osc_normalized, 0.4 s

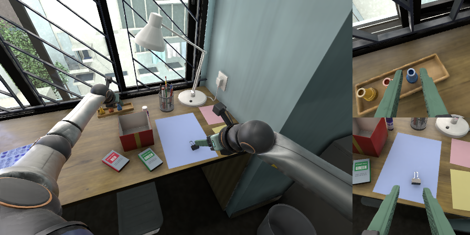R 472 159 142, 36 56 -74, 84 -54 0, 43. L 541 683 46, 54 40 -74, 61 -80 1, 31. Camera 112 45 557, 64 41 -65, 53 -85 0

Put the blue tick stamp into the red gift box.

[0.000, 0.000, 0.000, 0.000, 0.000, 0.000, -0.06, 0.012, 0.011, -0.023, 0.000, 0.000, 0.000, 0.23]
